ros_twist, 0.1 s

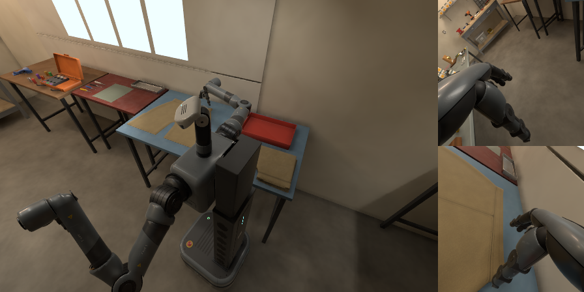R 563 -676 101, 4 -1 -100, 96 -28 4, 96, tips 17 -13 122, 29 106 123, 6 107 125, -18 107 121. L 382 491 221, 0 0 -100, -100 0 0, 96, tips 17 13 122, 29 -106 123, 6 -107 125, -18 -107 121. Base. Camera -307 439 965, 39 -60 -70, -83 -55 1

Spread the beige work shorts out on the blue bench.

right_twist: {linear: {x: -0.031, y: -0.018, z: -0.008}, angular: {x: 0.11, y: 0.14, z: -0.07}}
right_gripper: {position: 0.096}
right_thumb: {thumb_x: 0.000, thumb_y: 0.000, thumb_z: 0.000}
right_index: {index_x: 0.000, index_y: 0.000, index_z: 0.000}
right_middle: {middle_x: 0.000, middle_y: 0.000, middle_z: 0.000}
right_ring: {ring_x: 0.000, ring_y: 0.000, ring_z: 0.000}
left_twist: {linear: {x: 0.000, y: 0.000, z: 0.000}, angular: {x: 0.00, y: 0.00, z: 0.00}}
left_gripper: {position: 0.096}
left_thumb: {thumb_x: 0.000, thumb_y: 0.000, thumb_z: 0.000}
left_index: {index_x: 0.000, index_y: 0.000, index_z: 0.000}
left_middle: {middle_x: 0.000, middle_y: 0.000, middle_z: 0.000}
left_ring: {ring_x: 0.000, ring_y: 0.000, ring_z: 0.000}
cmd_vel: {linear: {x: 0.000, y: 0.000}, angular: {z: 0.00}}
